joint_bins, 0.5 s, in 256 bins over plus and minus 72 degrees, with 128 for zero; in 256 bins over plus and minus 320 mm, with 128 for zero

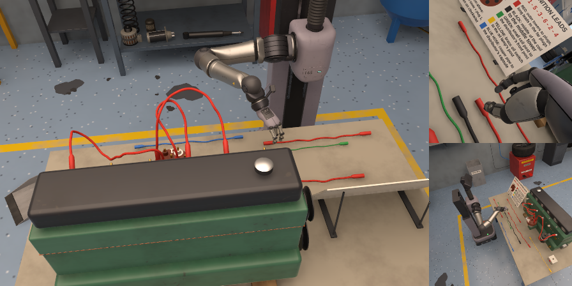R joints 136 95 52 130 -93 -54 15, 427 -219 104, 8 14 -99, 90 40 13, 3, tips 17 32 104, 18 66 105, 4 29 64, -10 66 102. Torso joints 582. Base. Camera 1394 -485 1102, -69 3 -72, 9 100 -4

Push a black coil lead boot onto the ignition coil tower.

120 113 120 131 96 122 183 8 128 128 128 128 128 128 128 128 128 128 128 128 128 128 128 128
